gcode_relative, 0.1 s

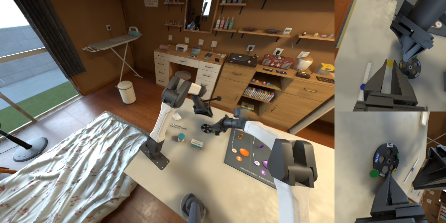R 462 132 15, 15 71 -69, 6 68 73, 0. L 511 170 64, 15 -57 -81, -97 -24 -2, 17. Camera -99 53 647, 53 46 -71, 66 -75 0

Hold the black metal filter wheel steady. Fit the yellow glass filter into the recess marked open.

T2 G91 G1 X-20.0 Y-0.7 Z-4.8 A1.7 B0.6 C-0.3 S15.8
